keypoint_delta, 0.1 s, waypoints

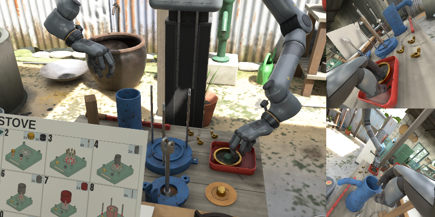R -201 431 958, 23 97 -9, 90 -25 -36, 23, tips 17 27 124, 25 67 124, 6 66 124, -13 40 66. L 264 658 810, -19 98 -8, 91 21 35, 18, tips 17 -30 124, 25 -64 125, 6 -64 125, -13 -40 66. Base. Camera 685, 0 51 86, 100 0 0

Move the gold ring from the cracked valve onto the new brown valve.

R500501500497501502505498498t500500500i500500500m500500500r500501499 L499504501498500498506502501t500500500i500500500m500500500r500500500 B500500500
